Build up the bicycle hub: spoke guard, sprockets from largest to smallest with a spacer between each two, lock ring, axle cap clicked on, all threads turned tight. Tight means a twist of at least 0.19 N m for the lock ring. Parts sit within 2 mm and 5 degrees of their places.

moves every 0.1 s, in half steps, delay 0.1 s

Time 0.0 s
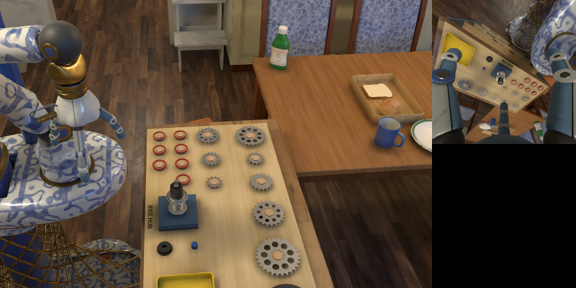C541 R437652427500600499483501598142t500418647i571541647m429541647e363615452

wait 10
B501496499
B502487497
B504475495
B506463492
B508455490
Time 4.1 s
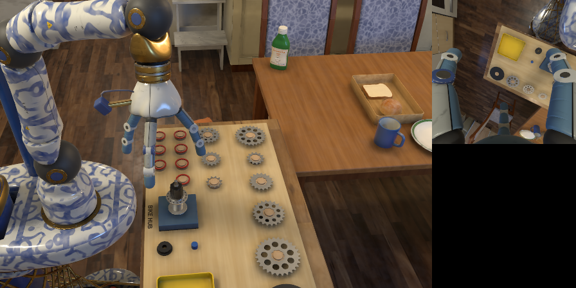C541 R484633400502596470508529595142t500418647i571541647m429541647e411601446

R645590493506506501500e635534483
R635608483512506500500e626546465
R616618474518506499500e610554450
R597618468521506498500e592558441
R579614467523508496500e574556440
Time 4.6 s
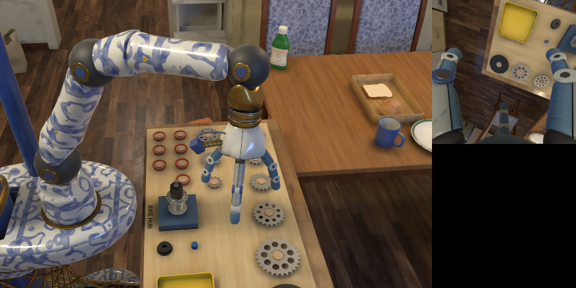C541 R520657398498598478513522597142t500418647i571541647m429541647e446612440

R560602470523510496500e557554443
R545586473519510495500e540546448
R532568477515508495500e526538458
R521546483511506494500
R510524490507504497500
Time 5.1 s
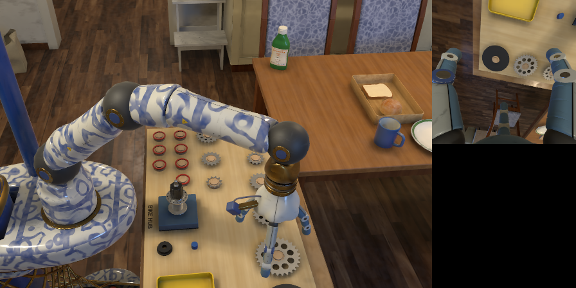C541 R535683391498600497521503598142t500418647i571541647m429541647e462626426

R503508496
hold
hold
hold
R507500497t500506500i495497500m505497500
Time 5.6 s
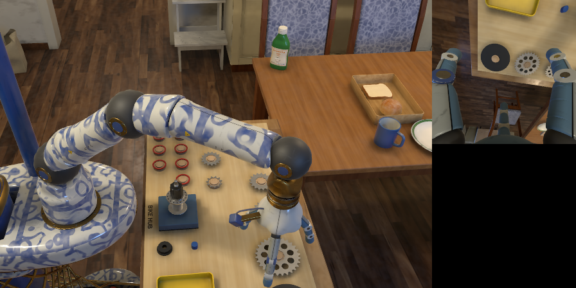C541 R537686390500600500523500597142t500418647i571541647m429541647e463628424

R516508493t500512500i490494500m510494500
R529538487t500511500i490494500m510494500
R535568484t500509499i491495499m509495499
R538590482t500506500i497498500m503498500
R535598484t500505500i496498500m504498500
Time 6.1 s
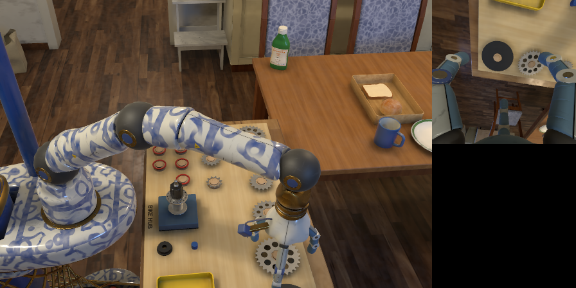C541 R541691388499600500523500597124t500430647i561535647m439535647e468634421

R531602485t500499501i496498501m504498501
R527602486500498498500t500507502i482490501m518490501
R522596490t500500499i498499500m502499500
R516584493t500502499
R509564495
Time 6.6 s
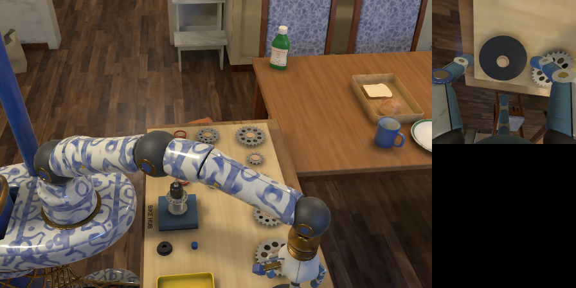C541 R550720384500600501522500597099t500438648i548528648m452528648e476649417

R503544496t500501500
R500522498
R500506500
hold
hold
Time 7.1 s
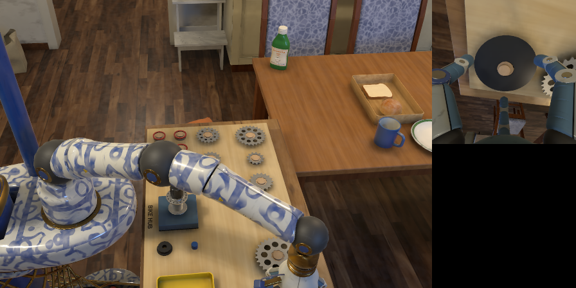C541 R551730384500600500522500597109t500437647i554531647m446531647e478654416

hold
R500502500
R501522504
R501540506
R501534504
R500514502
R500504500
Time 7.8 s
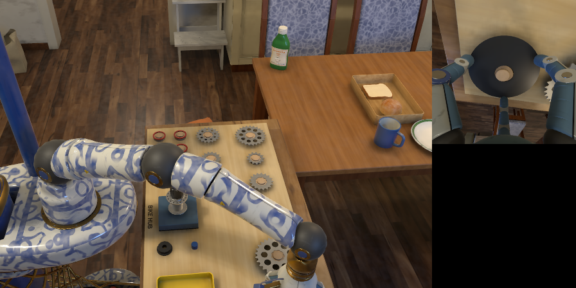C541 R551736385500600500522500597109t500437647i554531647m446531647e478655417

hold
R500502500
Rt500505500i498499500m502499500
Rt500507500i496498500m504498500
Rt500506500
Rt500503500i496498500m504498500
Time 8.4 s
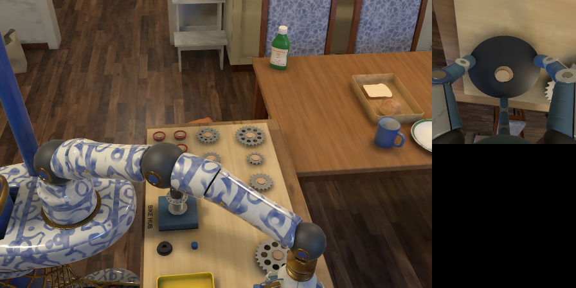C541 R551736385500600500522500597106t500441647i553531647m446531647e478655417

Ri496497500m504497500
Ri496497500m504497500
Rt500502500i495497500m505497500
Rt500503500i499500500m505497500
Rm505497500
Rt500503500m501500500
Rt500502500i494497500m506497500
Rt500508500i486492500m513492500
Rt500514500i479488499m521488499
Rt500515499i478487498m522487498
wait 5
R500498500
R500482500
R498460502
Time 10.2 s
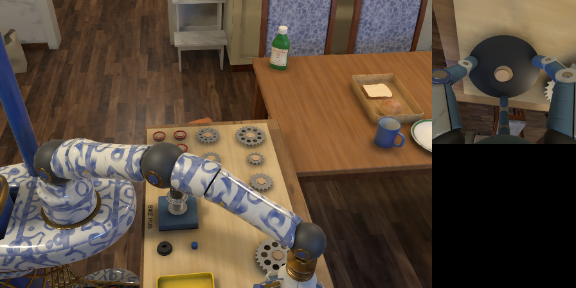C541 R551736385500600501522499597100t500443647i552529646m450529646e478655417

R483438517
R465426535
R448428552
R438438562
R433448569
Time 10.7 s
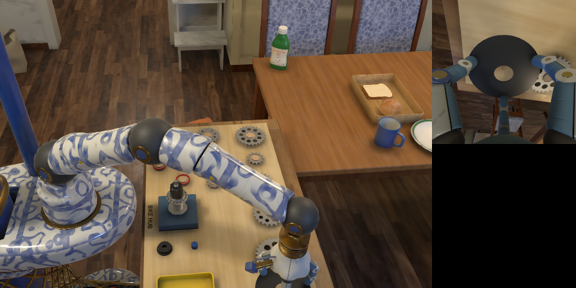C541 R545721391501600500522500597100t500443647i552529646m450529646e471639421

R429452571
R428456573
R428460573502502502500
R428464575
R428466575
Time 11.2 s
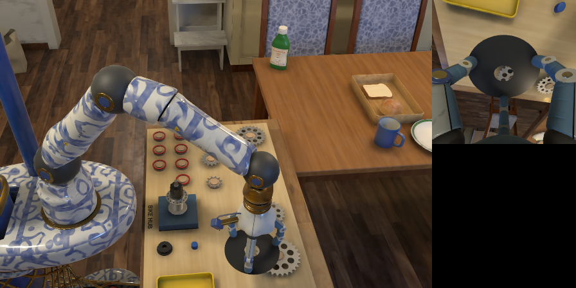C541 R526709409501600500523500597100t500443647i552529646m450529646e453617433

R428468577
R426472576
R426474576
R426476576
R425480578
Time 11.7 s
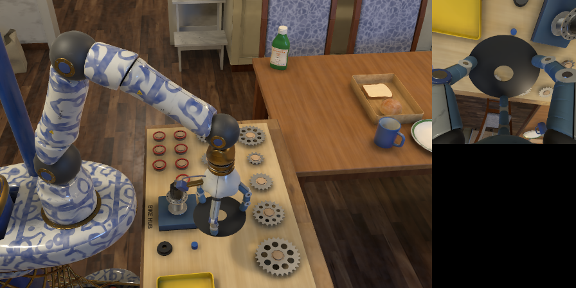C541 R507701429501600500523500597100t500443647i552529646m450529646e433605443

R425484578
R425492578
R425500578
R435516568502502502500
R448530554
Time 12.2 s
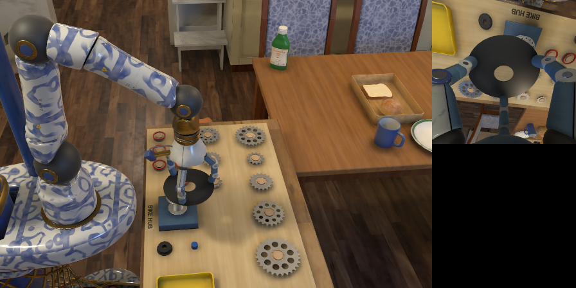C541 R489698447501600499523501597100t500443647i552529646m450529646e412601450

R472538532
R490534512
R500520502
R500508500
hold
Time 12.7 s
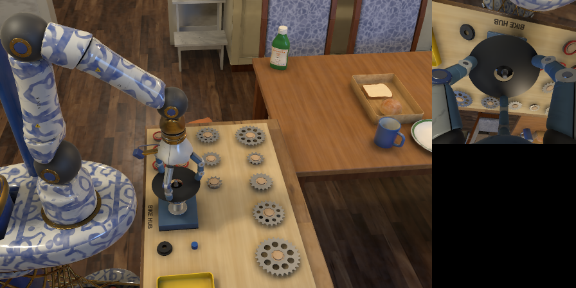C541 R480706456500600500524500597100t500443647i552529646m450529646e410601451

hold
R500502500
R500508502
R500510502
R500508502
